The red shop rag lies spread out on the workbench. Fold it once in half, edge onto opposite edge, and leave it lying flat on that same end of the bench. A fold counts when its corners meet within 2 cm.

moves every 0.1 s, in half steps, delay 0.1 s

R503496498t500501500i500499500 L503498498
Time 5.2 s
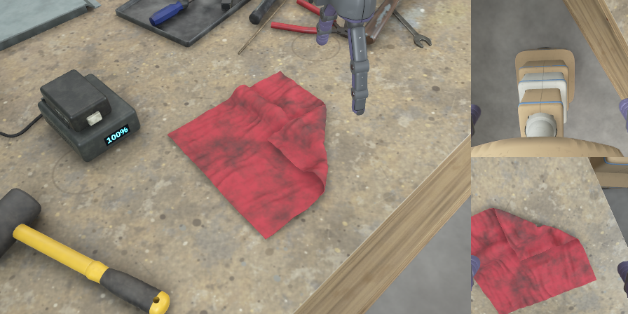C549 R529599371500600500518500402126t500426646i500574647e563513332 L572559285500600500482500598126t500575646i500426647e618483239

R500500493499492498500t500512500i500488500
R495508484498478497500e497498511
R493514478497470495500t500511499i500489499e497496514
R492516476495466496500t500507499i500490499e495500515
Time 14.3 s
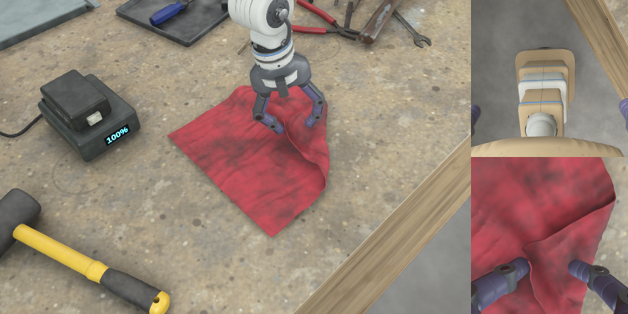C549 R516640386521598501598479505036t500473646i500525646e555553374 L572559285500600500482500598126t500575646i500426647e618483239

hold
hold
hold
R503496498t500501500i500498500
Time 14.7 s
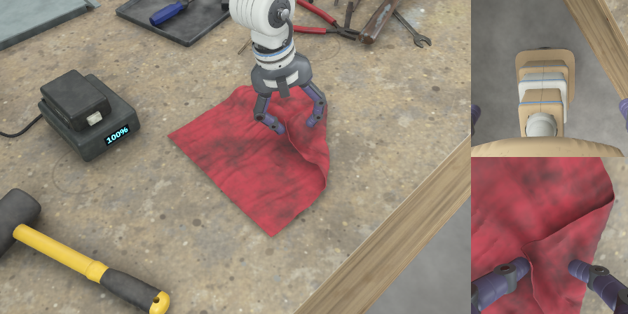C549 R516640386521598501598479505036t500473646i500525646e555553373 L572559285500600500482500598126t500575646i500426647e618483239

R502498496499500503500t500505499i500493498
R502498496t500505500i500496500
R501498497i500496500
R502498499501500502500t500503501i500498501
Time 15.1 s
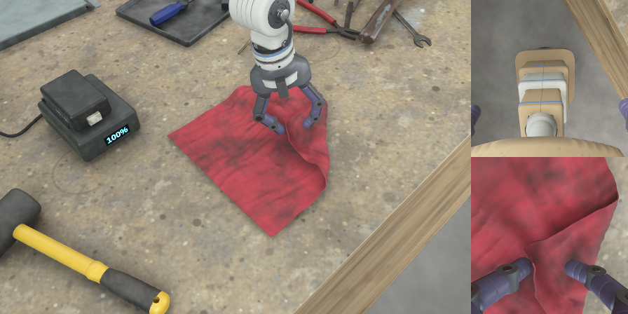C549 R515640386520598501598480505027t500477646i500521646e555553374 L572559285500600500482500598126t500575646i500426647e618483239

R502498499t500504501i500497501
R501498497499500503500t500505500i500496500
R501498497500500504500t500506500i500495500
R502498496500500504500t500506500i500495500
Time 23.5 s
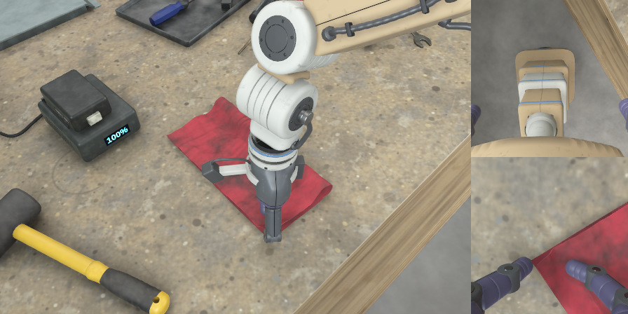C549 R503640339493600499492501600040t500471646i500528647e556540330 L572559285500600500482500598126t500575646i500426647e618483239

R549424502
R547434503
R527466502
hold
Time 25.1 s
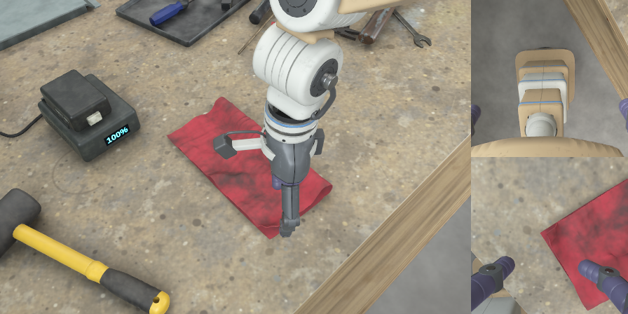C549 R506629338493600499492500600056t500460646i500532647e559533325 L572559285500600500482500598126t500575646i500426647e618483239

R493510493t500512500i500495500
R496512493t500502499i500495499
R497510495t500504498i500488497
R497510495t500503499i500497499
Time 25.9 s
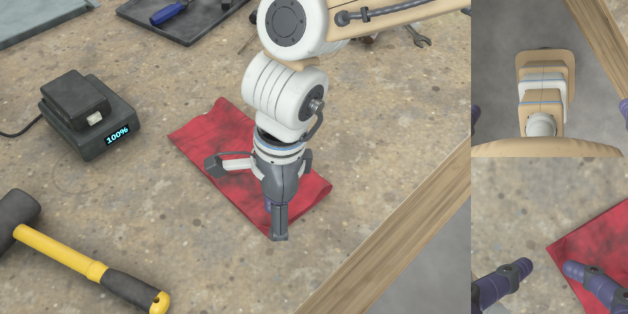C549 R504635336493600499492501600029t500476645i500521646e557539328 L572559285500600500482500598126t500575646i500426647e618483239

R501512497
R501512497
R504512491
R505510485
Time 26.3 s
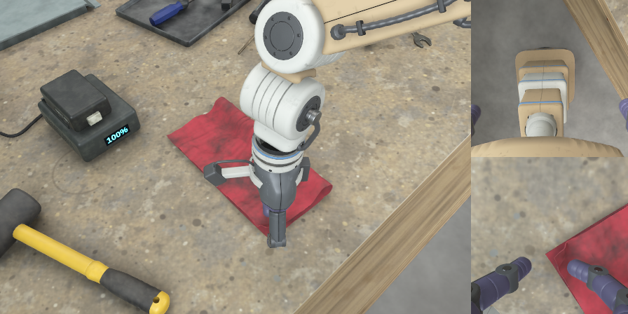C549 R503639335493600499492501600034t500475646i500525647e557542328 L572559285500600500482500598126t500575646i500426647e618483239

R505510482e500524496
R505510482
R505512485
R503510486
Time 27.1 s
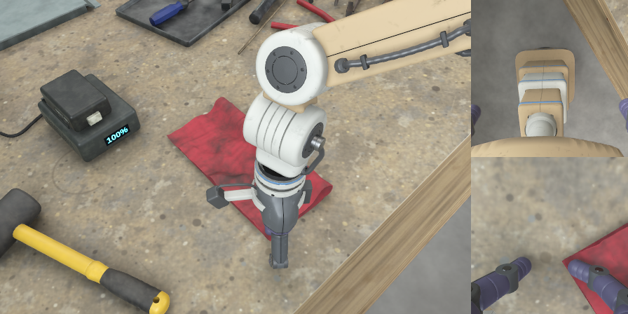C549 R503643331493600499492500600034t500475646i500525646e557546327 L572559285500600500482500598126t500575646i500426647e618483239

Re492484514
R504492500t500492500i500507500
R506472501t500480500i500522500
R510450505t500472500i500532500
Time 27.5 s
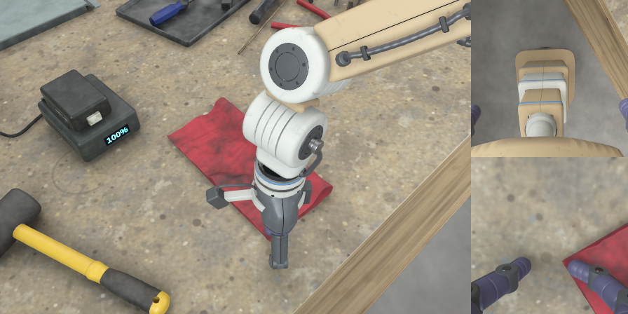C549 R504643331493600499492501600041t500471646i500528646e557541327 L572559285500600500482500598126t500575646i500426647e618483239

R518430514i500524500
R526424522i500512500
R530428529
R531438530
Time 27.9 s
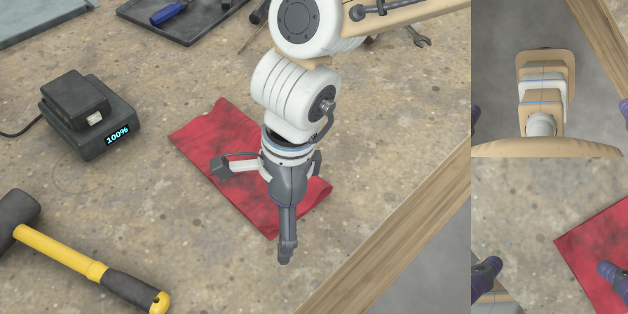C549 R507628334492600499492501600092t500446646i500554647e561530323 L572559285500600500482500598126t500575646i500426647e618483239

R528446530e512452504
R526454526e510452512
R524466520e507462512
R520474516e505476508
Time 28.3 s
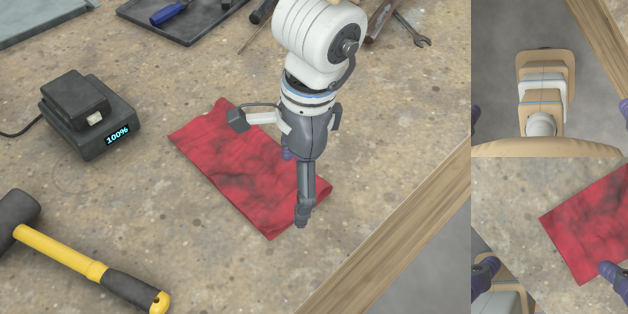C549 R512618341493600499492501600092t500446646i500554647e564519324 L572559285500600500482500598126t500575646i500426647e618483239

R511484507
hold
hold
hold
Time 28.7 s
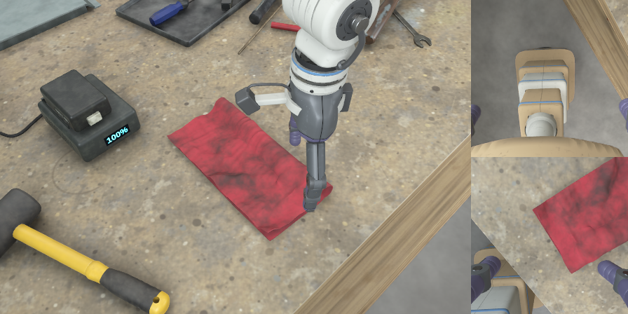C549 R514616343493600499492501600092t500446646i500554647e564518324 L572559285500600500482500598126t500575646i500426647e618483239

hold
hold
hold
R502498499
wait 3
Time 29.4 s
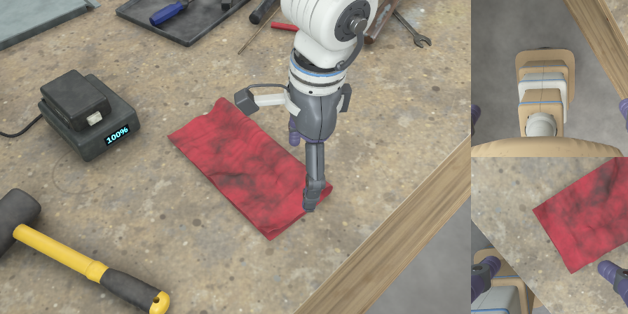C549 R514616343493600499492501600092t500446646i500554647e564518324 L572559285500600500482500598126t500575646i500426647e618483239

hold
hold
hold
hold
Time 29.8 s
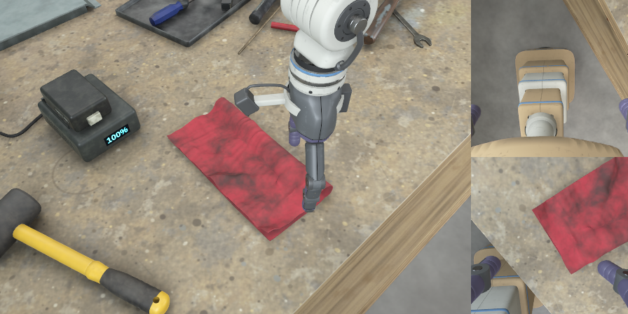C549 R514616343493600499492501600092t500446646i500554647e564518324 L572559285500600500482500598126t500575646i500426647e618483239

hold
hold
hold
hold
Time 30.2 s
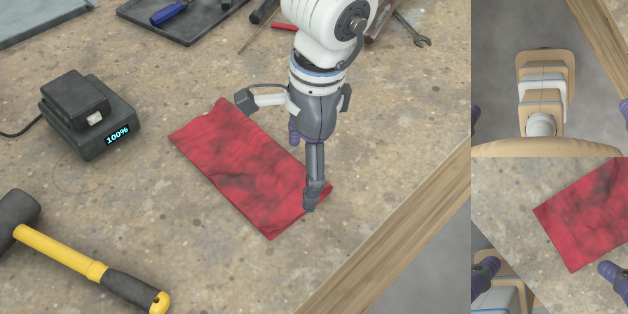C549 R514616343493600499492501600092t500446646i500554647e564518324 L572559285500600500482500598126t500575646i500426647e618483239

done
